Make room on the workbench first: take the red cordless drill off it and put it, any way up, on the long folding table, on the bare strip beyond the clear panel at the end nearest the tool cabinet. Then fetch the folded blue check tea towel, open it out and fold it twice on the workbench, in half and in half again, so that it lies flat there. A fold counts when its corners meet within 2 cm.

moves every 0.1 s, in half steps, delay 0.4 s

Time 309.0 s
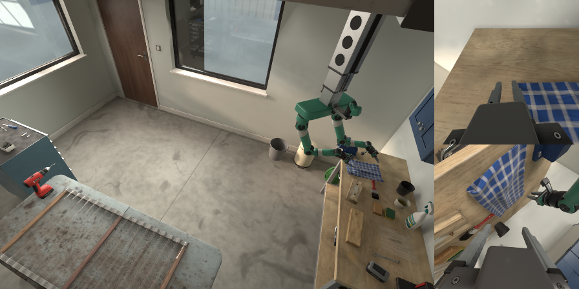C544 R841881591588547494541431559070e731866615 L925911626570570484477500403022e824865654

hold
L500506500
hold
hold
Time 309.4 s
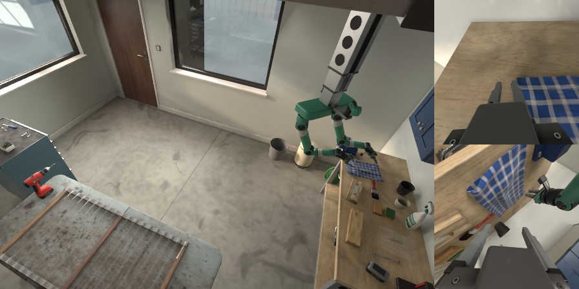C544 R841881591588547494541431559070e731866615 L923916625568572483476500403022e824866654

hold
L500502500
L500504500
L500508500
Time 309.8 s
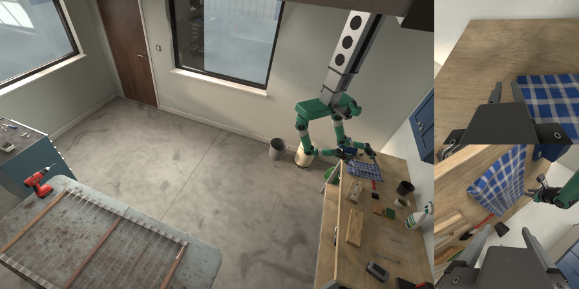C544 R841881591588547494541431559070e731866615 L923917625568572483476500403022e824866654

L500510500
L500510500
L498510501498498501500
L498508501
hold
L500500500
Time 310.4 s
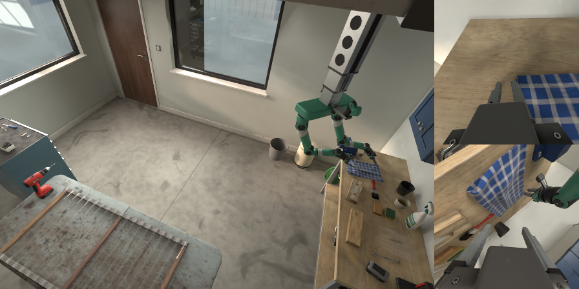C544 R841881591588547494541431559070e731866615 L923918625568572483476500403022e824865654

hold
hold
hold
hold
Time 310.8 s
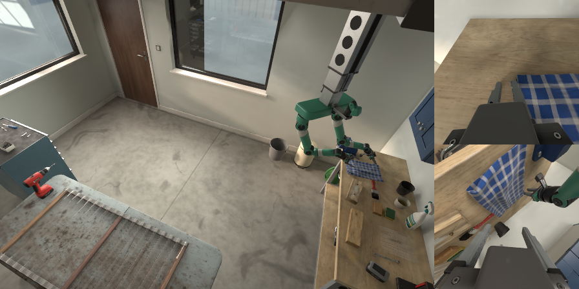C544 R841881591588547494541431559070e731866615 L923918625568571483477499403022e824866654

hold
L501500498
L505502495
L508502492
L510502491
L508502490
L508502492
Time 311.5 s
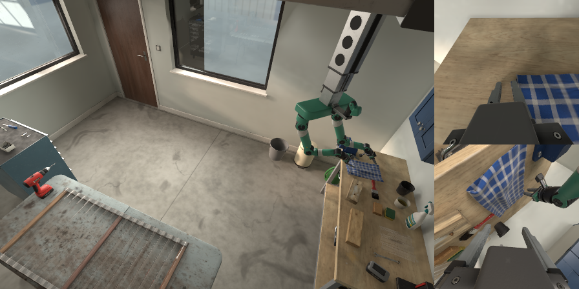C544 R841881591588547494541431559070e731866615 L924918625568572483477499403022e824865654

hold
L503502497
hold
hold
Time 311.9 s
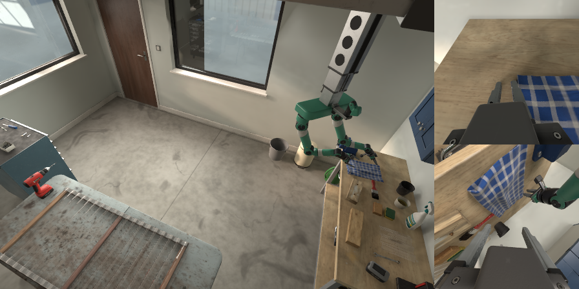C544 R841881591588547494541431559070e731866615 L925918624568572483477499403022e826864653

L500492500
L502482501502502499500
L506470509502506499500
L513462517501508498500
L517462525499510498500
L517466525499512498500
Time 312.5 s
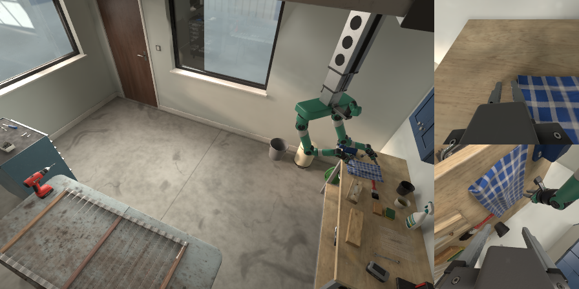C544 R841881591588547494541431559070e731866615 L926918623568572483477499403022e827864653

L513476517
L509486510
hold
hold
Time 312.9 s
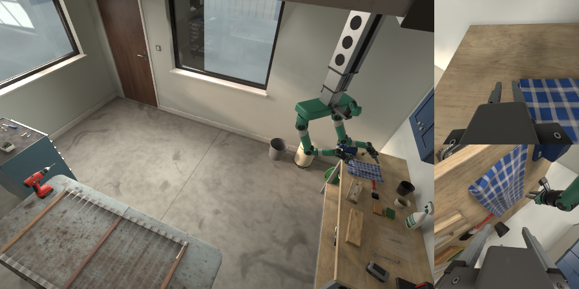C544 R841881591588547494541431559070e731866615 L927913625568571481473500404022e827864654

hold
hold
L489500480499500498540
L476500457499502498540
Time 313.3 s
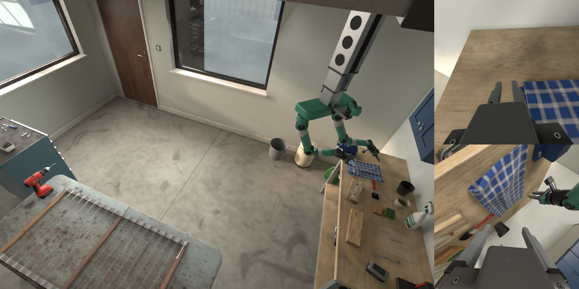C544 R841881591588547494541431559070e731866615 L929910628567571479469500405022e828863656

L458500426499502496540
L448498404499502496540
L441500391499504496540
L437498384499504496532
L437498384498504494500
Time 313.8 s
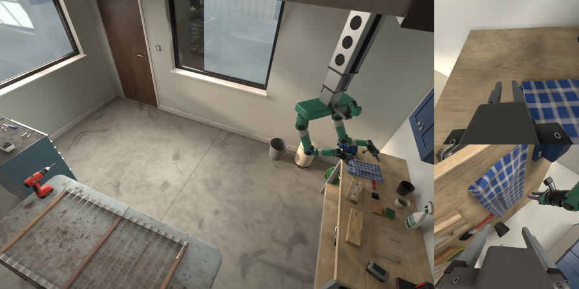C544 R841881591588547494541431559070e731866615 L927910624567571478469500405022e826864654

L438500390
L449508408498502499500
L459520430499502502500
L475532459502502508500
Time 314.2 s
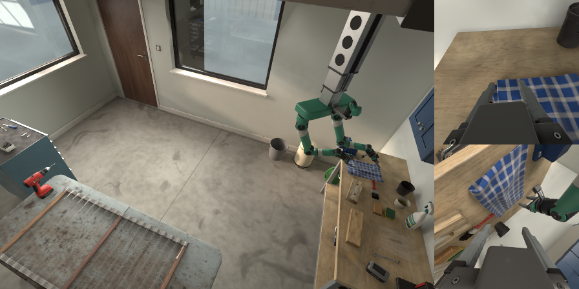C544 R841881591588547494541431559070e731866615 L919910609569569477468501405061e822866650

L483540482505502511500
L493532496
hold
hold
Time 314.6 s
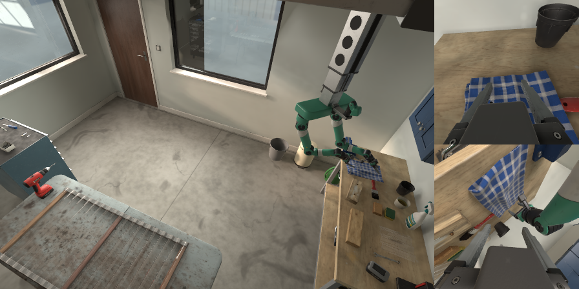C544 R841881591588547494541431559070e731866615 L910911593569568476467500406064e818866644

hold
hold
hold
L500502500
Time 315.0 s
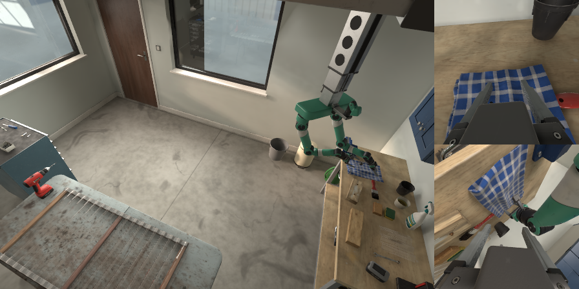C544 R841881591588547494541431559070e731866615 L908916591566572477466501406064e819865642

L500506500
L500508500499500502500
L500510500
L500510500
L500510500
hold
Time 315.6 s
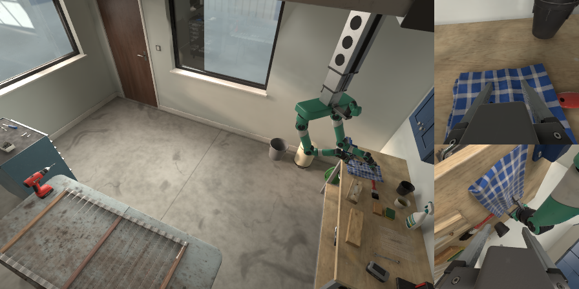C544 R841881591588547494541431559070e731866615 L908917591566572477466501406064e819865642

hold
L500500500
hold
hold
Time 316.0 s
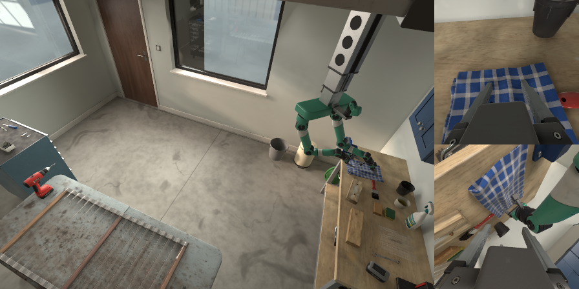C544 R841881591588547494541431559070e731866615 L908918591565572476466500406064e820864642

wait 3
L499502502
L499502504500500500504
L502502506
L502502506500500500508
L502502506
L502502506500500500504
L502502508
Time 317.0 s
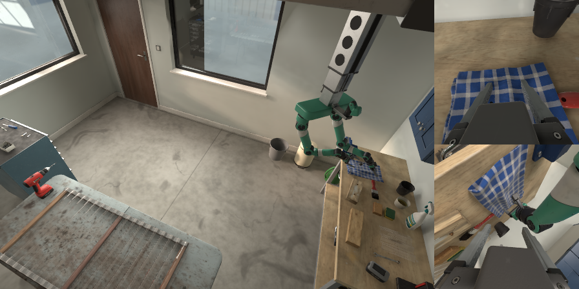C544 R841881591588547494541431559070e731866615 L908918591565572476466500406064e820865642

L502502508500500500504
hold
hold
hold
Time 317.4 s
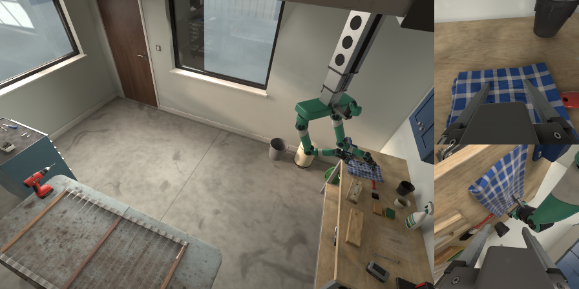C544 R841881591588547494541431559070e731866615 L908918592565572476466500406076e820865643

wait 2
L502488501499498498500
L505472505498498494490
L511462512498498492490
L521460524498500492471
L531468541498500494500
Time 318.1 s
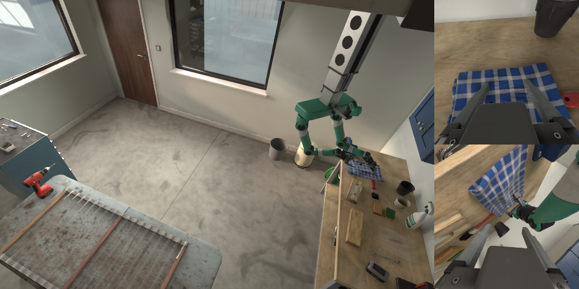C544 R841881591588547494541431559070e731866615 L908918592565572476466500406079e819865643

L542474557
L549478568
L551480569
L544482559
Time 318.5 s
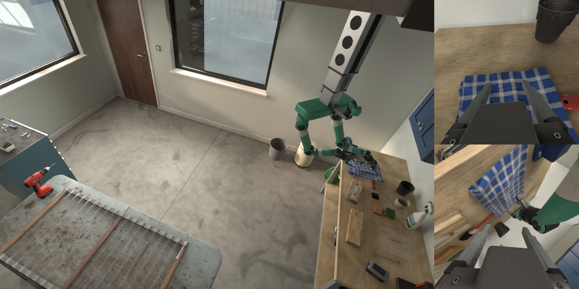C544 R841881591588547494541431559070e731866615 L910912595568569476467500406070e819866645

L534488545
L520492528
hold
hold
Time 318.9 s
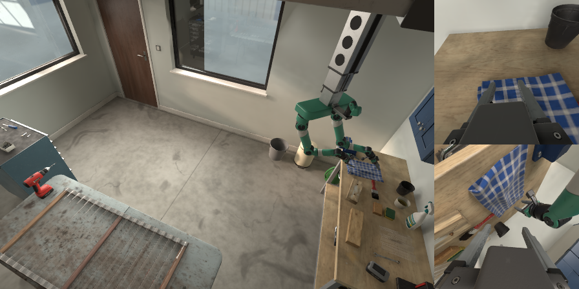C544 R841881591588547494541431559070e731866615 L918909605569568476467500406050e822865649

hold
hold
L499500496 B500500501
L497500490500502500500 B500500503
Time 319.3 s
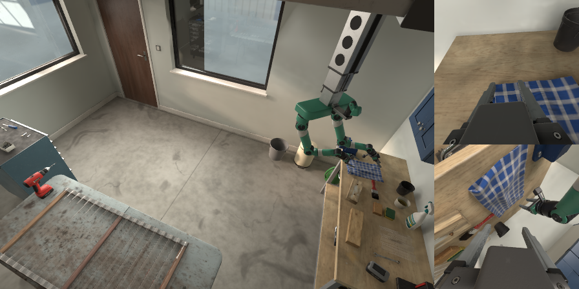C544 R841881591588547494541431559070e731866615 L921907610569568476467500406050e823865650

L495500481 B501501507
L491500473500504500500 B502501510
L488500462500506500500 B502502514
L484500453500508500500 B502502517
L480500447500510500500 B502502519
L479500441500512500500 B503502521
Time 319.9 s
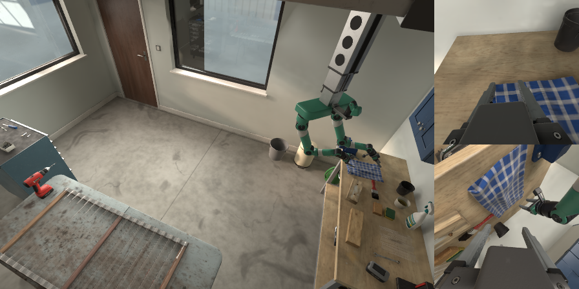C544 R842881592588547495540431560070e732866614 L921908610569568476467500406050e824865650

L476502438500512500500 B503502522
L475502436500512500500 B503503523
L475500434500512500500 B503503523
L477500434500512500500 B503503522
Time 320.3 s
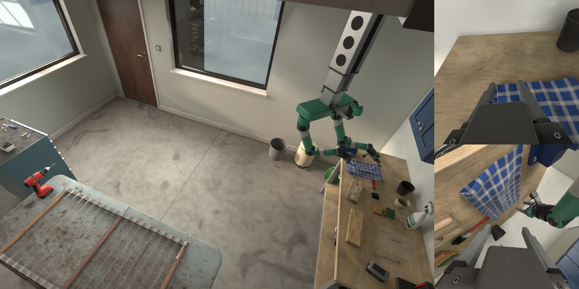C544 R845881596588547499538431562070e734866613 L922907611569568477468500405050e824865651

L477498436500510500500 B503502521
L479500443500510500500 B503502519
L481500449500508500500 B502502517
L485500456500508500500 B502502514
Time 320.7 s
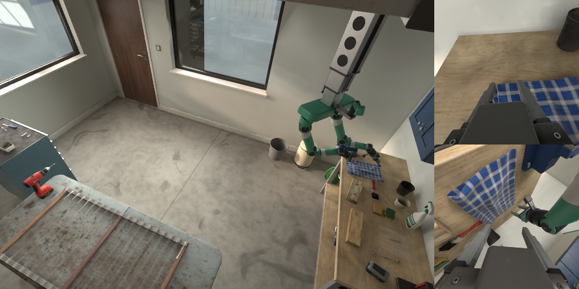C544 R850881602588547506533431564070e739866612 L922908612569568477468500405050e825864653

L487500466500506500500 B501501511
L492500475 B501500508
L494500485
L497500495498502501500
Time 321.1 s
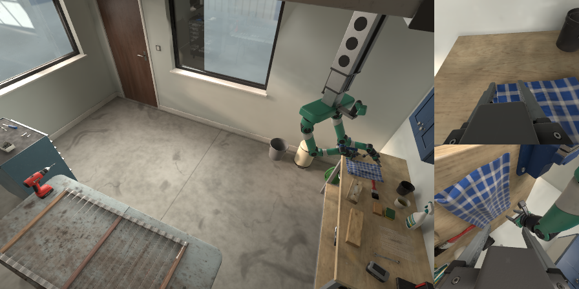C544 R853881607587547510530431566070e741866611 L922907611569568477468501405050e825864653

L499500498
hold
hold
hold
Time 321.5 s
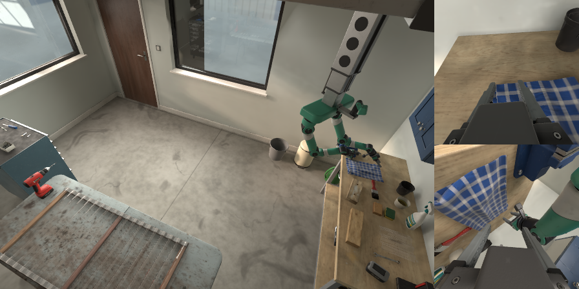C544 R855881609587547512528431566070e742866611 L921907610569568477467501405050e825863653

R502506508504506501460 L501500504500500500462
R504514515511510503460 L503502510
R507524525520518505460 L504502515
R508530531524522506460 L505502519501500502500
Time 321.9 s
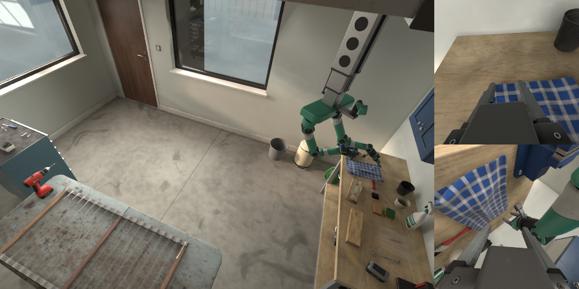C544 R855881609587547512528431566070e742866611 L921907610569568475467500406050e825863654

R509536535529526507471 L506502521
R510538537529526509500 L506504523
R510538537529526509500 L506504523501500502500
R510536539529526509500 L508504523
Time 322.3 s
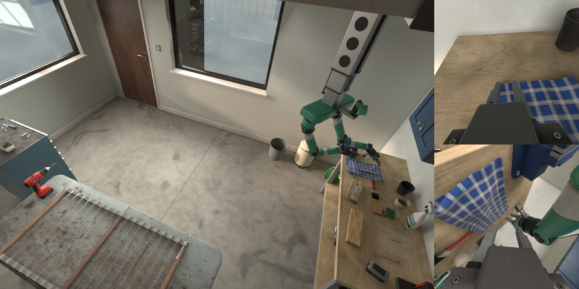C544 R855884612587548510534427560034e742866612 L922908612569568476467500406018e825863654

R510536539531528507500 L508502523501500502500
R510536539531528507500 L508502523
R508538539531528508500 L506504523502500501500
R508538539529526509500 L506504523
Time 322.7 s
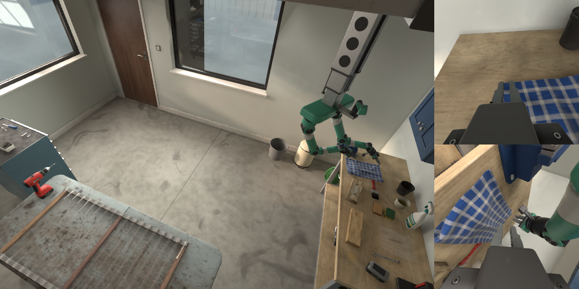C544 R857890618586551505545421541013e743865615 L923908615568569476467500406012e825864656

R508538537529526509500 L506504523
R510538537529526507500 L506504523501500502500
R511546534524522506500 L505512519501500504500
R514550531518516506500 L502522514
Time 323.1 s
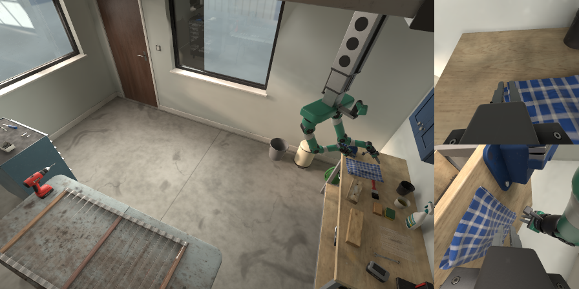C544 R858896624584554501553418519013e745864619 L924909619567570476467500406012e826864657

R517554525511510503500 L501530510501500504500
R515550519 L498532507
R511536512 L499524502
R505520505
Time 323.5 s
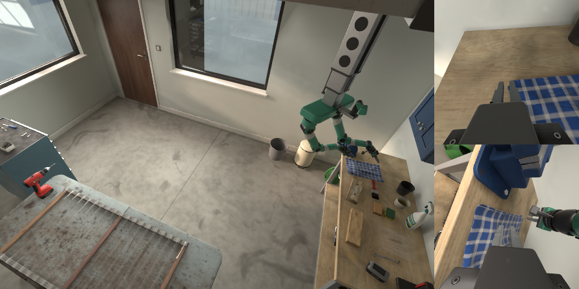C544 R860903630582558498558418499013e749862622 L925910622567571476466500406012e827864658

hold
hold
hold
R500510500 L498510501
